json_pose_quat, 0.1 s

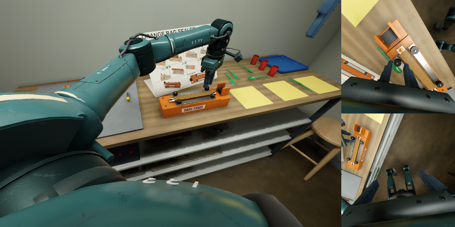R 412 -66 383, 0 0 -100, 0 -100 0, 110. L 613 193 105, -1 0 -100, -100 5 1, 30. Base. Head 34 46. Camera 96 46 433, 57 39 -72, 57 -82 0
{"right": {"position": [0.412, -0.066, 0.383], "rotation": [0.000, 1.000, 0.000, -0.001], "gripper": 0.110}, "left": {"position": [0.613, 0.193, 0.105], "rotation": [0.004, 0.688, -0.726, -0.001], "gripper": 0.030}, "base": [0.000, 0.000, 0.000], "head": [0.601, 0.800]}

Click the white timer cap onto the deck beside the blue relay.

{"right": {"position": [0.411, -0.065, 0.384], "rotation": [0.000, 1.000, 0.000, 0.000]}, "left": {"position": [0.589, 0.216, 0.131], "rotation": [0.004, 0.693, -0.721, -0.001]}}
